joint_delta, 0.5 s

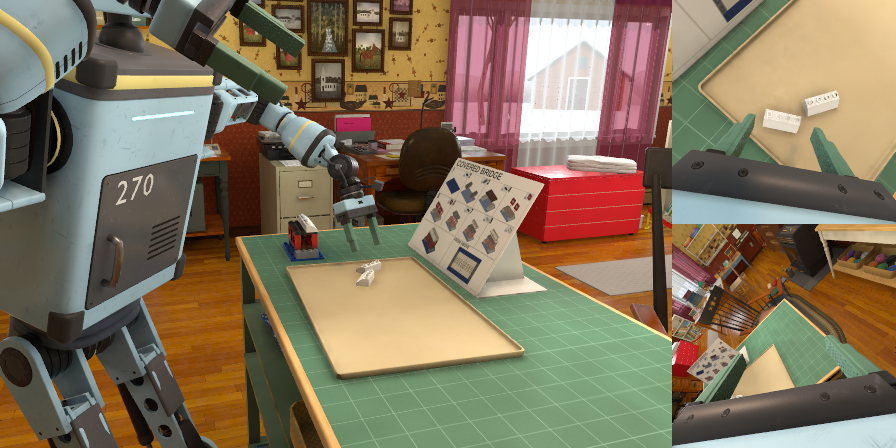R joints 91 59 -27 125 81 -87 -122, 458 -254 511, 74 39 -54, 20 -90 -39, 110. L joints 83 100 -99 107 -81 36 -29, 342 535 76, 37 -20 -91, -45 -89 2, 78. Torso joints 480. Base. Camera 692 -797 501, -30 92 -26, 95 31 0

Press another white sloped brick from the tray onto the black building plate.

R499500500500500500500500 L489485490492488474509500
